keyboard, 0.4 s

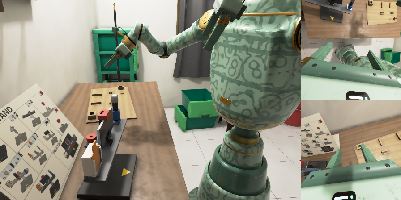R -197 225 945, -73 68 -10, -10 4 99, 60. L 164 71 615, -35 90 27, 18 -22 96, 110. Base. Camera 1302, 0 39 92, 100 0 0

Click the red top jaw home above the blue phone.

R> a3 f9 w30 i2 j2
